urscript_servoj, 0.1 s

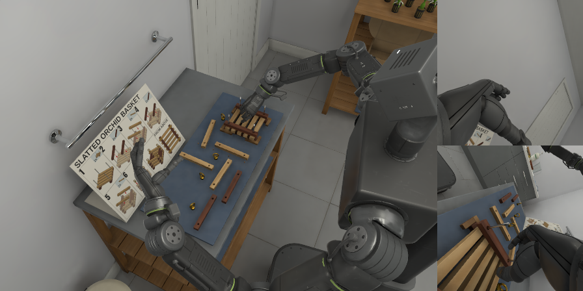R joints 31 73 -62 79 135 -37 -123, 477 -415 95, 44 -6 -90, 19 98 3, 24, tips 13 14 105, 13 64 105, 5 37 60, -8 34 53, -18 34 48. L joints 33 22 -6 100 104 -45 29, 567 115 510, -7 -99 15, -95 2 -30, 81, tips 13 10 103, 18 -89 104, 3 -89 105, -11 -90 102, -24 -88 86. Torso joints 804. Base. Camera 280 551 1195, 19 -57 -80, -95 -30 0
servoj([0.5407, 1.2671, -1.0744, 1.3819, 2.3629, -0.6423, -2.1410]) # right
rq_move(178) # right
set_thumb([0.013, 0.014, 0.105]) # right
set_index([0.013, 0.064, 0.105]) # right
set_middle([0.005, 0.037, 0.060]) # right
set_ring([-0.008, 0.034, 0.053]) # right
set_little([-0.018, 0.034, 0.048]) # right
servoj([0.5717, 0.3923, -0.1011, 1.7410, 1.8106, -0.7811, 0.5081]) # left
rq_move(0) # left
set_thumb([0.013, 0.010, 0.103]) # left
set_index([0.018, -0.089, 0.104]) # left
set_middle([0.003, -0.089, 0.105]) # left
set_ring([-0.011, -0.090, 0.102]) # left
set_little([-0.024, -0.088, 0.086]) # left
set_torso([0.804])
set_base([0.000, 0.000, 0.0000])

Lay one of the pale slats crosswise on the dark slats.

servoj([0.5889, 1.2267, -1.1648, 1.5748, 2.1472, -0.4292, -1.9077]) # right
rq_move(179) # right
set_index([0.013, 0.065, 0.106]) # right
set_middle([0.005, 0.036, 0.062]) # right
set_ring([-0.008, 0.034, 0.055]) # right
set_little([-0.018, 0.033, 0.049]) # right
servoj([0.5717, 0.3928, -0.1015, 1.7420, 1.8097, -0.7805, 0.5092]) # left
set_base([0.000, 0.000, -0.0001])
